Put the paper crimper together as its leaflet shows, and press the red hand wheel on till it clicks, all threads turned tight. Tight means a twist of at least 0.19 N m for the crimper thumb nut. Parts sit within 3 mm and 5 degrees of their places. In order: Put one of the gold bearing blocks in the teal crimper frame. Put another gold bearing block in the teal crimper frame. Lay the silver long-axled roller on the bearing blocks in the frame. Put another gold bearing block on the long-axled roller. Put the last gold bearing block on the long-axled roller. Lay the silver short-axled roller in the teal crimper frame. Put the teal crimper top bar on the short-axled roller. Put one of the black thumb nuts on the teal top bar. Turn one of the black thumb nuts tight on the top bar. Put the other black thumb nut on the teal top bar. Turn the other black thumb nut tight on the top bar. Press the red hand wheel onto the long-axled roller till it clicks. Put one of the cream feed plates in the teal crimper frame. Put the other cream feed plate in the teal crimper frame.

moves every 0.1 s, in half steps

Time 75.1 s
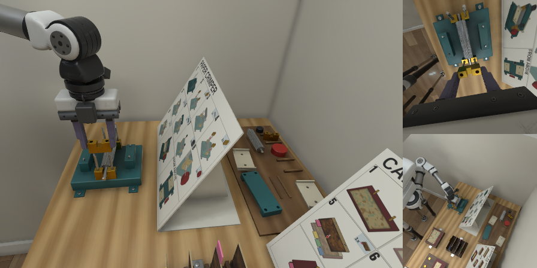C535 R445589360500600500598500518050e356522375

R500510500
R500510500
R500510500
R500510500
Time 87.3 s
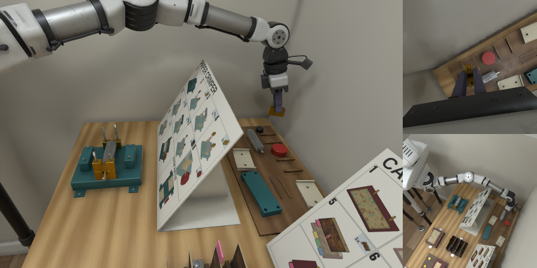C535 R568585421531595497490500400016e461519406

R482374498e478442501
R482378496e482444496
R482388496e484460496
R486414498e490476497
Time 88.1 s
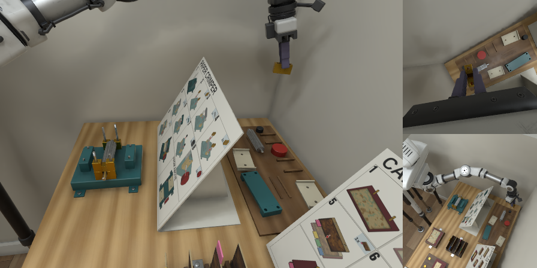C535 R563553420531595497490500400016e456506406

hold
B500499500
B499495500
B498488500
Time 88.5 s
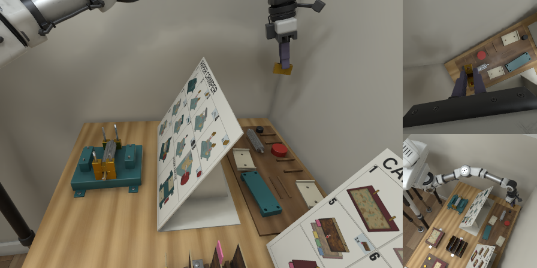C535 R563553420531595497490500400016e457506405

B496479500
B494471500
B493465500
R498498498 B493461500
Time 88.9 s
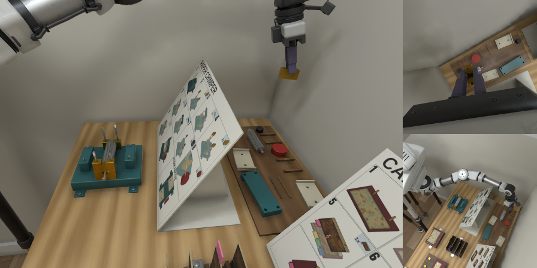C535 R565553409531595497490500400016e459506394

B493460500
B493462500
B493466500
B495472500
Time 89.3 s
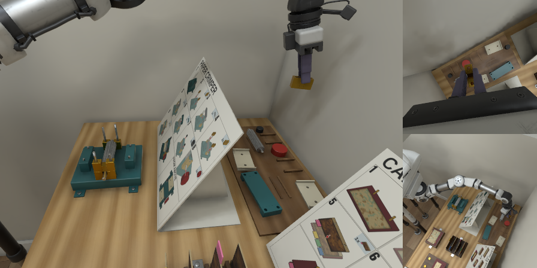C535 R568553393531595497490500400016e462506379

B496480500
B498488499
hold
hold
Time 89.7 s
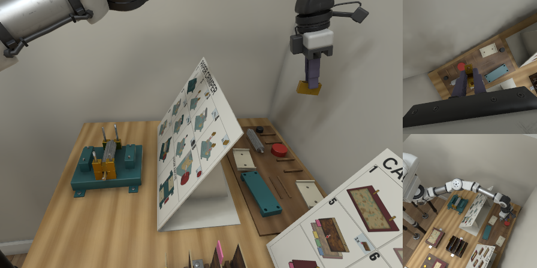C535 R569553387531595497490500401016e463506373

hold
hold
hold
hold
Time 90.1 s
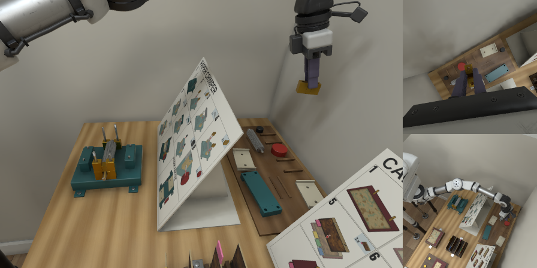C535 R569553387531595497490500401016e463506373

Re499512508
Re500526514
Re502534518
Re502536516
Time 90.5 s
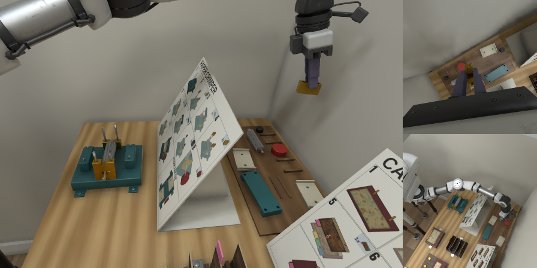C535 R569553387531595497490500401016e463510375

R500498500e504538515
Re507540511
Re507540507
Re507540505
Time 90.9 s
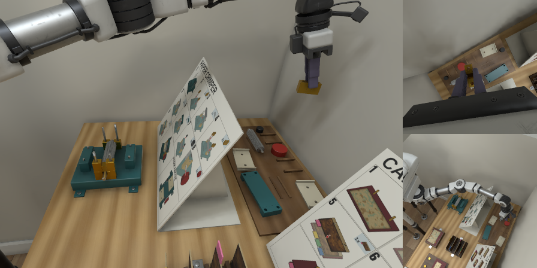C535 R569553387531595497490500401016e464518378

Re510540503
R498498500e508536503
R478492501500498500500e485526522
R451486502e456514545
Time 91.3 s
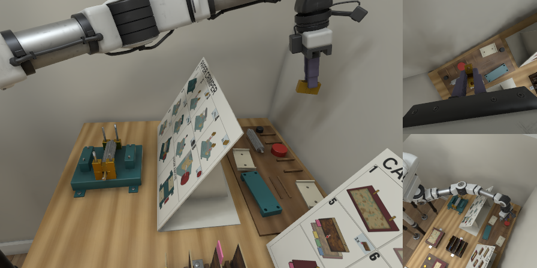C535 R568553387530595497490500400016e464525380

R417474504500496498500e423506567
R393468503500494500500e404504575
R377464503498492500500e395500572
R373462505498492502500e394496560
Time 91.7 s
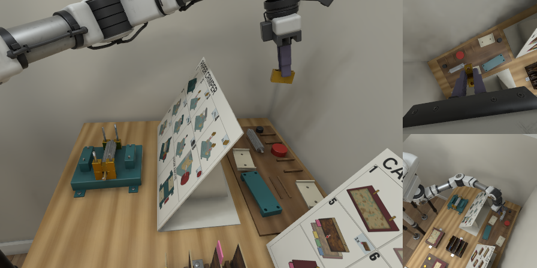C535 R548547388532595499495500400016e446526394

R371472505498492502500
R371470503500494502500
R369484502500494502500
R367496504498492502500
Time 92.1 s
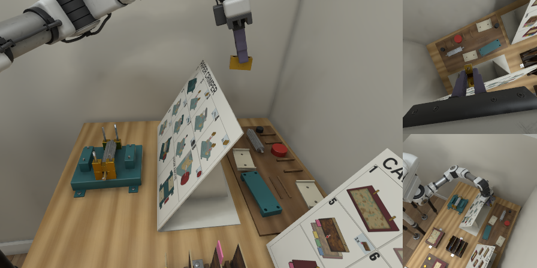C535 R522542388532595501500501400016e424527403

R373520505498492502500e378518524
R377540503498492502500
R381558502498494502500
R385566502498494502500
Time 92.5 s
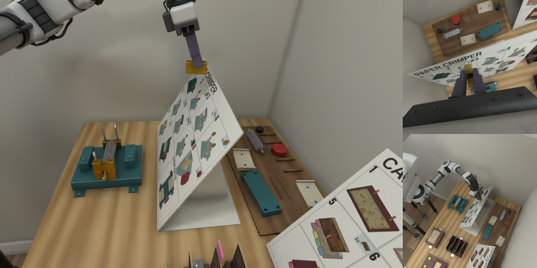C535 R496549389532595502506500400016e399533407

R387570503500494502500
R387570503500492502500
R387568501498492502500
R387568503498492502500
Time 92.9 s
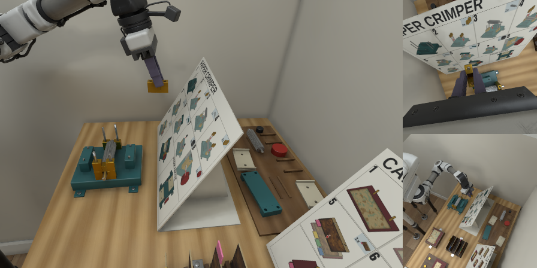C535 R473563390532595504511501401016e375546403

R387570503498494502500
R387568503500494502500
R393566501500492502500e395574421
R401562500500492500500
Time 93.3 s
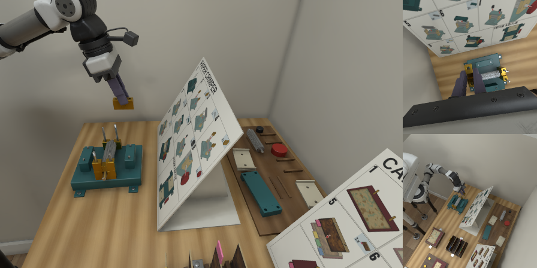C535 R450577391531595506516501401016e351561389

R432556500
R462546501e471554454
R488528501e498538482
hold
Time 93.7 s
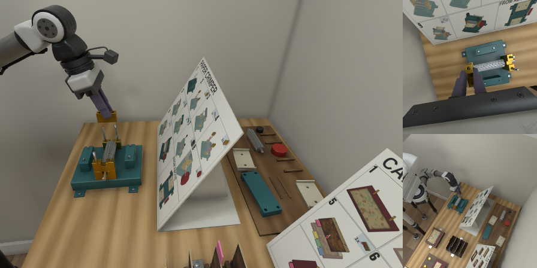C535 R441587391531595506518500402016e342572378

R500500500
hold
hold
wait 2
R500498502
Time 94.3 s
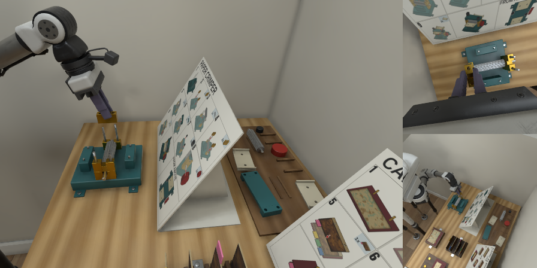C535 R441587391531595506518500402016e343573378

hold
hold
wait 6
R500502500
R500506498
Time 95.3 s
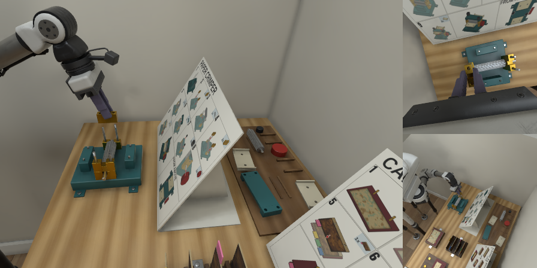C535 R441587391531595506518500402016e343573378

R498508498498498502500
R498510498e506518497
R500510500500500500500e509526495
R502510500e507522493
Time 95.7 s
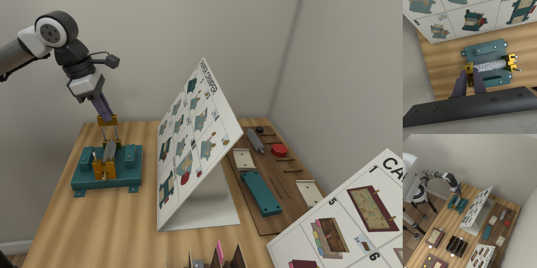C535 R441589391530595505518500402016e344576377

R500510500e503514494
R498510500e507520493
R500510500e509524493
R500510500
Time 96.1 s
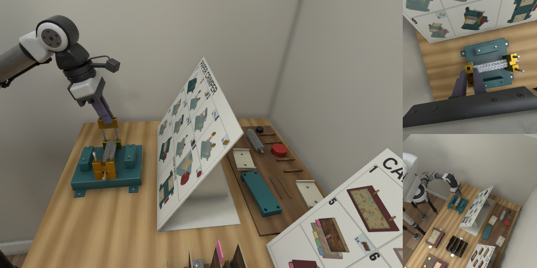C535 R441592391530595505518500402016e345580376

R500508500
hold
R500500500
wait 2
R500504500
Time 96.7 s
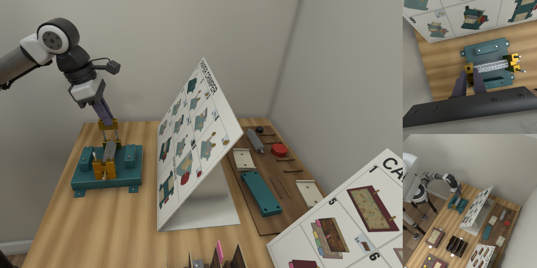C535 R441593391530595505518500402016e345581375

R500514500e500514500
R500528500e500530502
R500536500e502538504
R500530500e502530502
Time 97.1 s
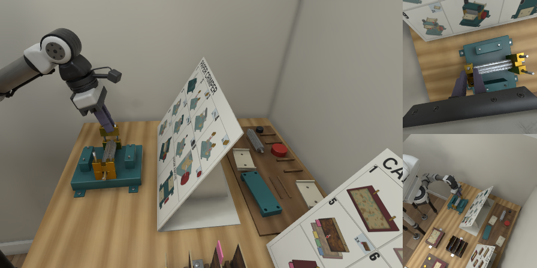C535 R441599391530595506518500402016e345586375

hold
hold
hold
Re506510499
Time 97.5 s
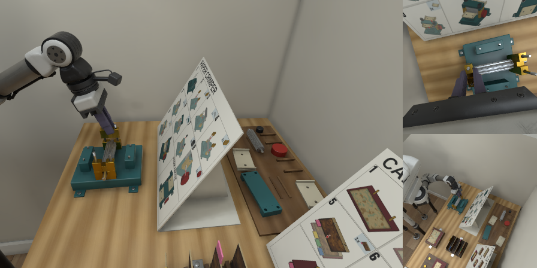C535 R441600391530595506518500402016e345588375

Re517528496
Re525540495
R500500500e529542493
R500506500
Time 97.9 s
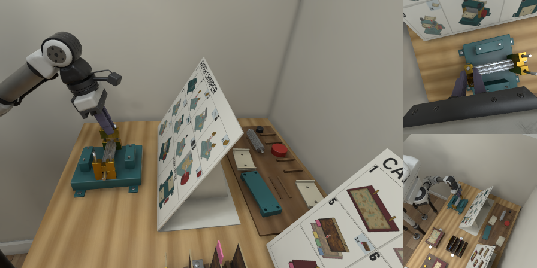C535 R441600391531595505518500402016e349595374

R500512500e499506494
R498516502e493504491
R498516502500500500511e502516486
R500512502e507518489
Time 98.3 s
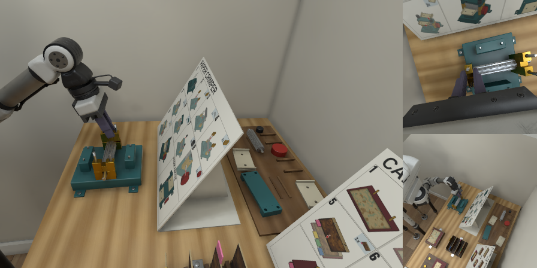C535 R441603391530595505518500402016e349597372

hold
hold
hold
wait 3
R500498500
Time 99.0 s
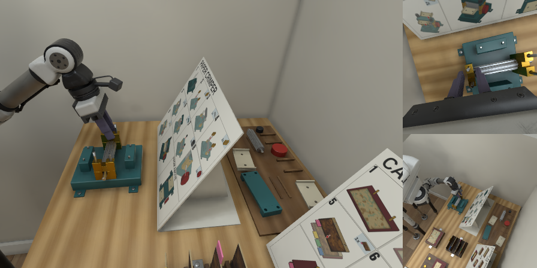C535 R440603391530595505518500402027e350598371

R500488500e502488500
R500470500e502470500
R500454500e502456502
R500448500e501450506
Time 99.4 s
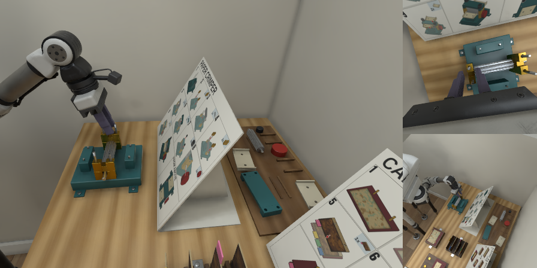C535 R441598391530595505518500402027e350593372

R500450500e501452506
R500454500e500456502
R500466500e499464494
Re499478490
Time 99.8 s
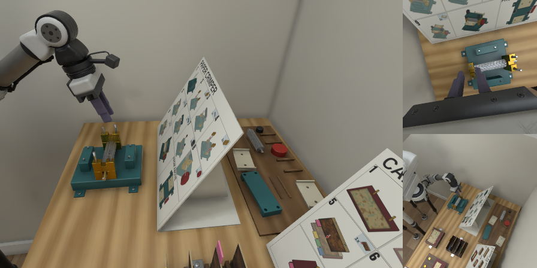C535 R441588391530595505518500402027e350584372

hold
hold
hold
hold
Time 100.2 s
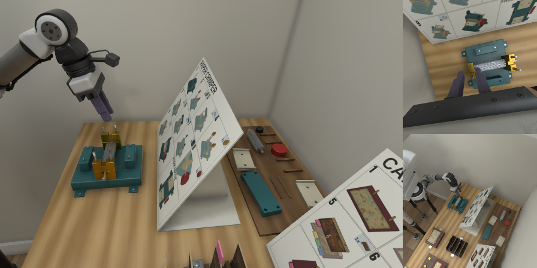C535 R441588391530595505518500402027e350583371

R504472500500498500500e489456527
R514444502500494500503e483406556
R543422507500480502500e497350592
R575420513498466502504e536338605
